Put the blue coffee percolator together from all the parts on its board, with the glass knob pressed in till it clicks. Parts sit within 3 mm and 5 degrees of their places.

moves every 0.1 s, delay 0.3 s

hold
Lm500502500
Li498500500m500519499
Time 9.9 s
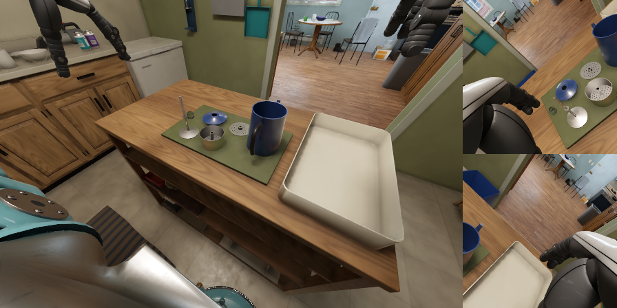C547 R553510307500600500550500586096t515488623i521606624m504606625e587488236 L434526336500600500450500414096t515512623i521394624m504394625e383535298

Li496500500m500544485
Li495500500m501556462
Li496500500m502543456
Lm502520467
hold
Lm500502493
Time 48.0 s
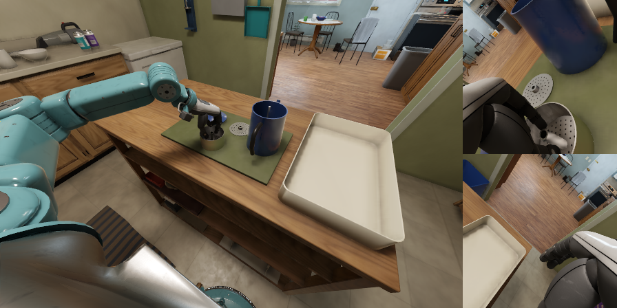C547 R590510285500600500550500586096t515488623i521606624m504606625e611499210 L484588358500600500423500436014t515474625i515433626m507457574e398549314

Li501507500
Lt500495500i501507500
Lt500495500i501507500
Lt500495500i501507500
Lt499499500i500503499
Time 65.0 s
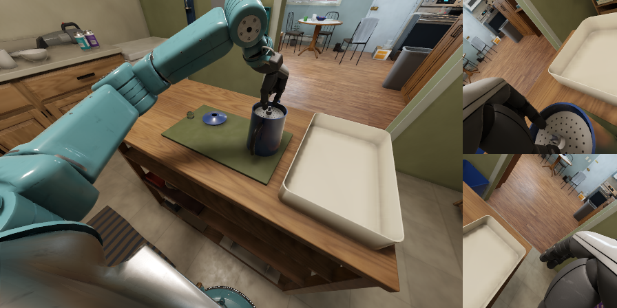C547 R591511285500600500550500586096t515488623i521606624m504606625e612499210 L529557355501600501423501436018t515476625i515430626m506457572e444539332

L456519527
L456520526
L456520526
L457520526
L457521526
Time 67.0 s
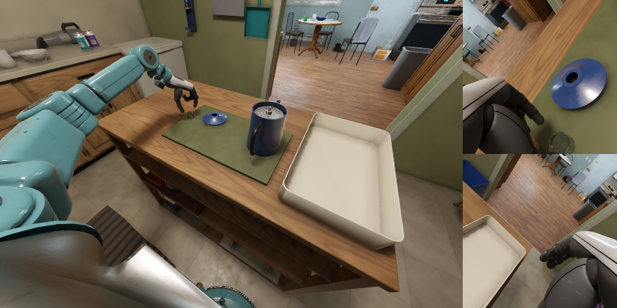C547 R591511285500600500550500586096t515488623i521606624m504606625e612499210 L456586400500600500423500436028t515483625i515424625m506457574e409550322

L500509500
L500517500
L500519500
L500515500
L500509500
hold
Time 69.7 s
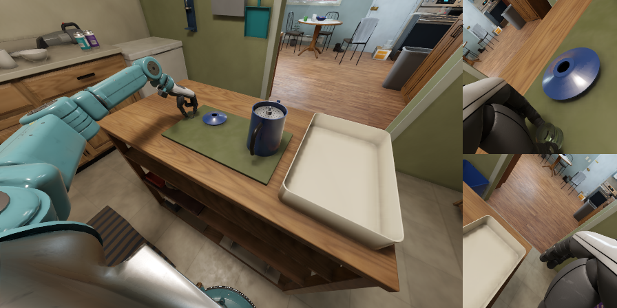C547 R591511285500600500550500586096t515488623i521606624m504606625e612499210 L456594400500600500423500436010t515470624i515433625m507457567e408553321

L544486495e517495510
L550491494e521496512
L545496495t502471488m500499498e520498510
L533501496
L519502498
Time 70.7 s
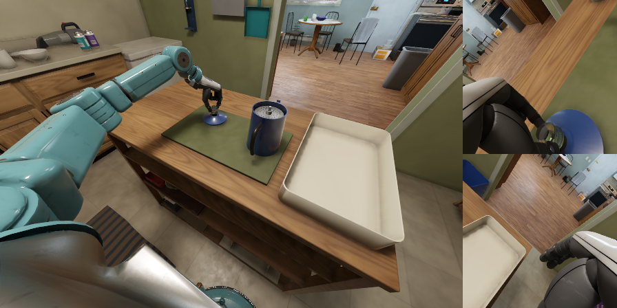C547 R591510285500600500550500586096t515488623i521606624m504606625e612499210 L483586397500600500423500436011t516470624i515433625m507455562e420550327

hold
L499504500
L498507501
L499508501
L500506501
L500506500
L500506500
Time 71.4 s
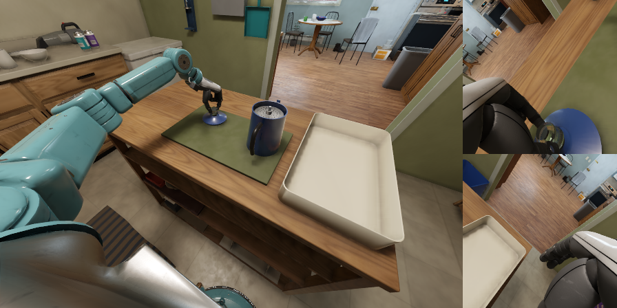C547 R591511285500600500550500586096t515488623i521606624m504606625e611499210 L483587397500600500423500436011t516470624i515433625m507455562e420551327

L500508499
L500511500
L499514500
L499515500
L499515499
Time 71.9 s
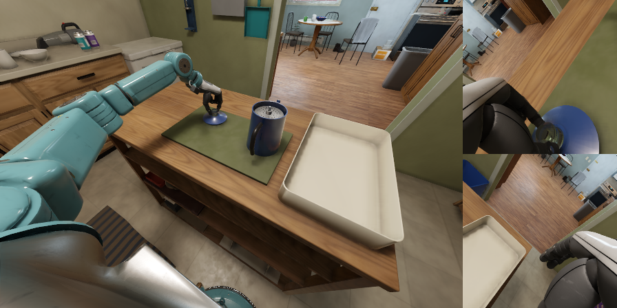C547 R591510285500600500550500586096t515488623i521606624m504606625e612499210 L483589398501600501423501436011t516470624i515434625m507455562e420552327

L499513499
L499508499
L499503499
L499499499
L499494499
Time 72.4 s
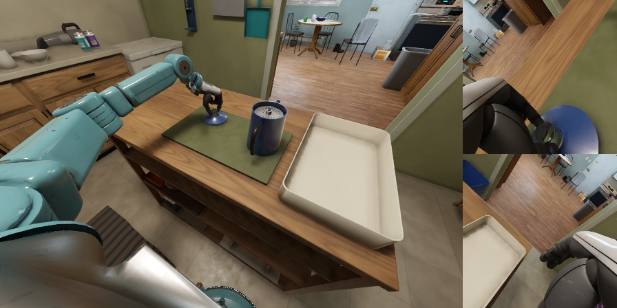C547 R591511285500600500550500586096t515488623i521606624m504606625e612499210 L483590398501600502423502436011t515470624i515434624m507455562e420553327

L499489499
L500487500
L501492500
L501496500
hold
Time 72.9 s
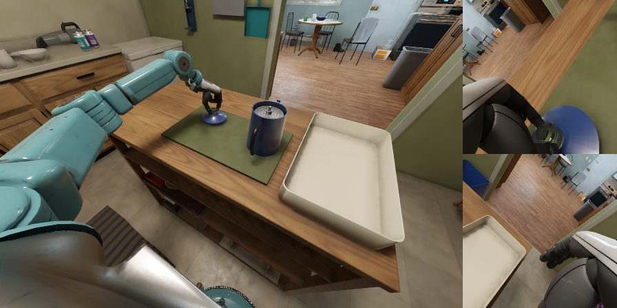C547 R590510285500600500550500586096t515488623i521606624m504606625e611499210 L483588397500600500423500436011t515471624i515434624m507455562e420551327

L500499500
hold
L502496498
L507488494
L513477488
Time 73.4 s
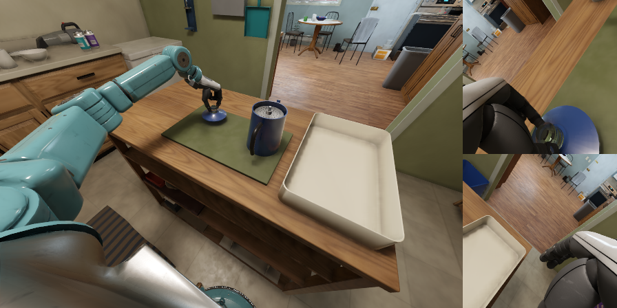C547 R591510285500600500550500586096t515488623i521606624m504606625e611499210 L483585397500600500423500436011t515471624i515434624m507455562e420551327

L520467483
L524460479
L526457477
L527456476e513480505
L528457475
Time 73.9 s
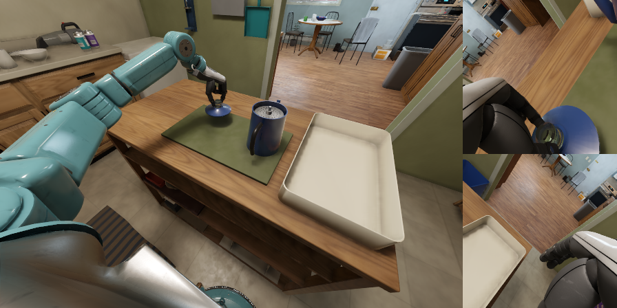C547 R591510285500600500550500586096t515488623i521606624m504606625e612499210 L489575391500600500423500436011t515471624i515434624m507455562e421548328

L530461473
L533466471
L536472468
L539480465
L540489464499500500500e526490503
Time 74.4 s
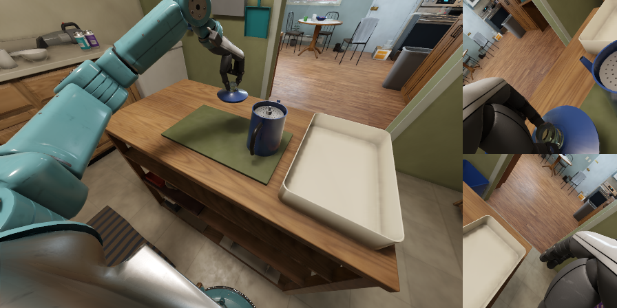C547 R591511285500600500550500586096t515488623i521606624m504606625e612499210 L504553378500600500423500436011t515471624i515434624m507455562e429539330

L540497464e525492502
L535502469
L526505477
L515505486
L507503494
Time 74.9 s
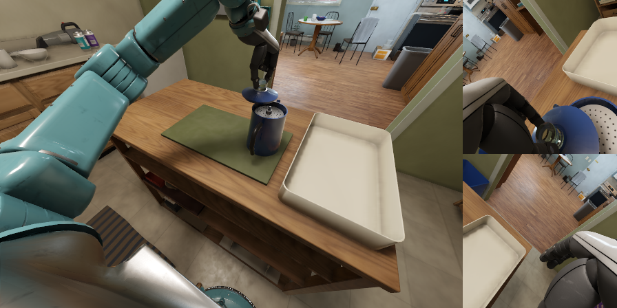C547 R591510285500600500550500586096t515488623i521606624m504606625e611499210 L524546359500600500423500436011t515471624i515434624m507455562e441533332

L502501498
hold
hold
hold
L499505500501500499500
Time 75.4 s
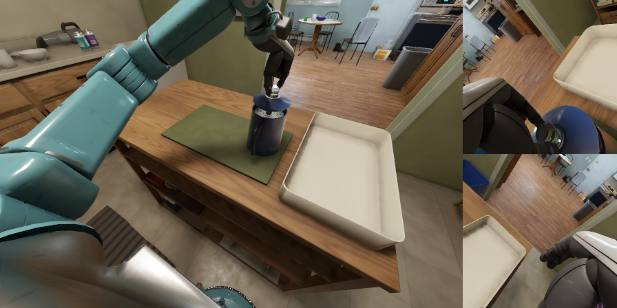C547 R590510285500600500550500586096t515488623i521606624m504606625e611498210 L530547354500600500423500436011t515471624i515434624m507455562e447533332

L499510500501500498500
L499512501
L499510500
L500508500
L500506500501500500500
L500505500
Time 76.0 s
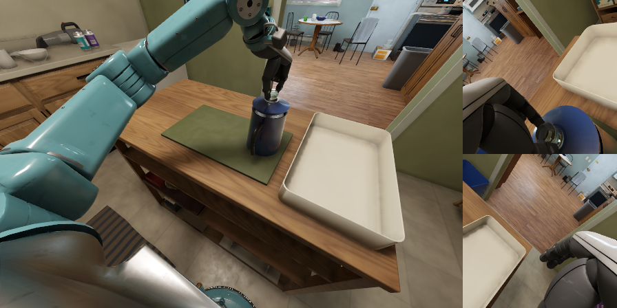C547 R590510285500600500550500586096t515488623i521606624m504606625e611499210 L530551354502600500423502436011t515471624i515434624m507455562e445535332

L500503500t502477492i504522493
Lt500492498i501508498
L500501500t500501500i500499500
Lt500501500
Lt500502500i500499500
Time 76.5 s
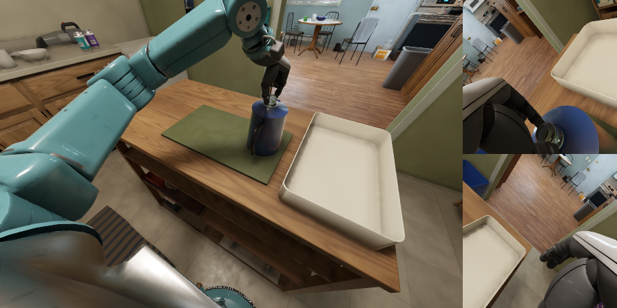C547 R590510285500600500550500586096t515488623i521606624m504606625e611499210 L530554354502600501423502436011t515471624i515434624m507455562e444537332

Lt500502500i500498500
Lt500507500i500494500m500501502
Lt500510500i500490500m500501506
Lt500508500i500493500m500500507
Li500497500m500500506
Lm500500506
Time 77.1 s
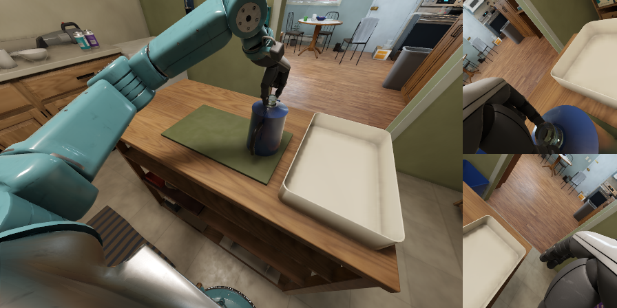C547 R590510285500600500550500586096t515488623i521606624m504606625e611499210 L530554354502600501423502436017t515475624i515430625m507455563e444537332

hold
Lm499501504
hold
hold
L500488500t500503500i500497500
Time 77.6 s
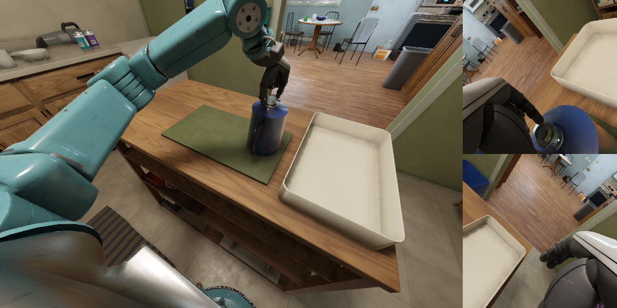C547 R590510285500600500550500586096t515488623i521606624m504606625e611499210 L530554354502600501423502436028t515483624i515423625m507456572e444537332

L499475499
L493464494
L485461489e494478497
L475464482
L470471477
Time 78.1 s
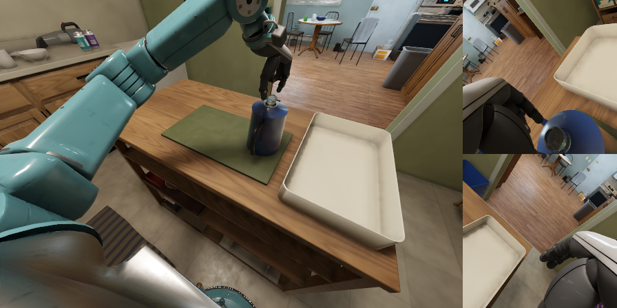C547 R591510285500600500550500586096t515488623i521606624m504606625e611498210 L529547354502600501423502436031t515485624i515421625m506457574e445535332

L473479480
L480486485
L489492491
L495497496
L499499499
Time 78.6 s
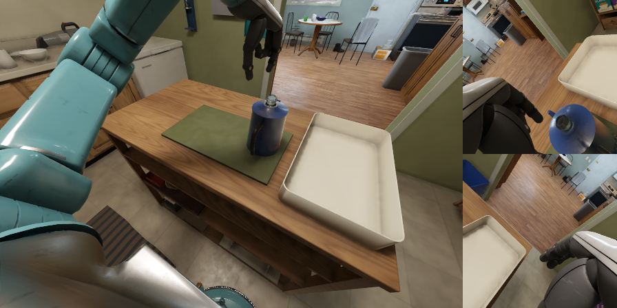C547 R591510285500600500550500586096t515488623i521606624m504606625e612499210 L517532345502600502423503436032t515486624i515421625m506457574e438527331

hold
hold
hold
hold
hold
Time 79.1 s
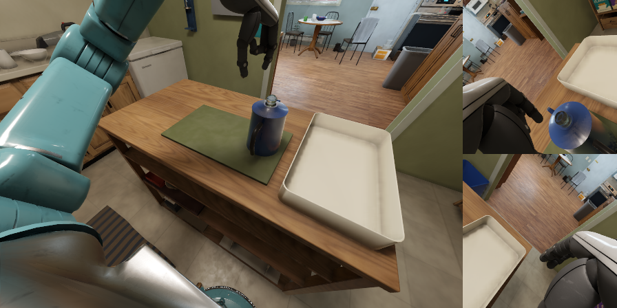C547 R591510285500600500550500586096t515488623i521606624m504606625e611499210 L514530343502600501423502436032t515486624i515421625m506457574e436526330

hold
hold
hold
hold
hold
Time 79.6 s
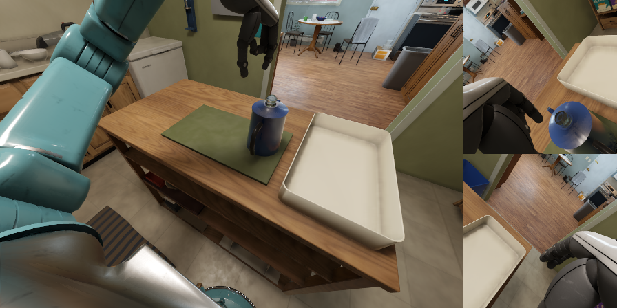C547 R591510285500600500550500586096t515488623i521606624m504606625e611499210 L514530343502600501423502436032t515486624i515421625m506457574e436526330

done
